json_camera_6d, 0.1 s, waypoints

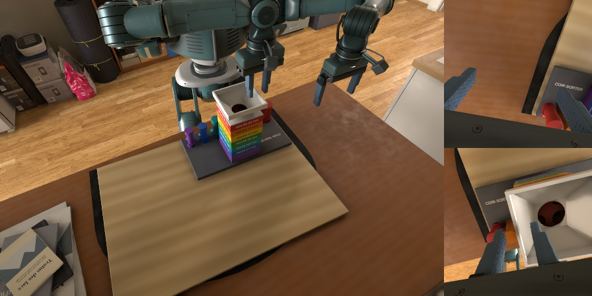R 96 -157 686, 5 63 77, -92 33 -21, 34. L 327 -154 735, 6 64 77, -92 34 -21, 109. Base. Camera 683, -5 -63 -77
{"right": {"position": [0.096, -0.157, 0.686], "rotation": [0.387, 0.700, -0.600, -0.921, 0.330, -0.208], "gripper": 0.034}, "left": {"position": [0.327, -0.154, 0.735], "rotation": [0.396, 0.693, -0.602, -0.916, 0.340, -0.211], "gripper": 0.109}, "base": [0.000, 0.000, 0.000]}

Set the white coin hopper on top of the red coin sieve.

{"right": {"position": [0.063, -0.173, 0.652], "rotation": [0.388, 0.698, -0.601, -0.920, 0.331, -0.209], "gripper": 0.034}, "left": {"position": [0.327, -0.155, 0.735], "rotation": [0.390, 0.698, -0.601, -0.919, 0.335, -0.208], "gripper": 0.109}, "base": [0.001, 0.000, 0.000]}
